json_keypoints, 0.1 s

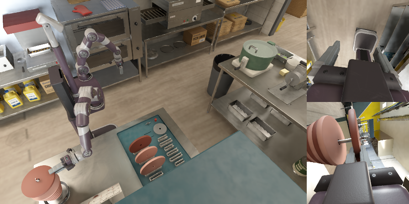R -323 -645 299, -98 -18 -2, -1 -1 100, 16. L 396 186 230, 0 0 -100, 0 -100 0, 94. Base. Camera 35 -1292 1398, 30 60 -75, 89 -45 0
{"right": {"points": [-205.3, -623.5, 300.4, -323.1, -644.5, 280.6, -323.7, -644.8, 316.4]}, "left": {"points": [395.9, 185.7, 349.6, 395.8, 128.9, 229.5, 395.9, 242.9, 229.6]}, "base": [0.0, 0.0, 0.000]}

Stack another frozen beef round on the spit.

{"right": {"points": [-204.4, -622.8, 281.4, -322.3, -644.2, 269.4, -322.6, -644.3, 289.4]}, "left": {"points": [396.1, 185.9, 349.4, 396.0, 129.1, 229.4, 396.0, 243.1, 229.5]}, "base": [-0.2, 0.0, 0.000]}
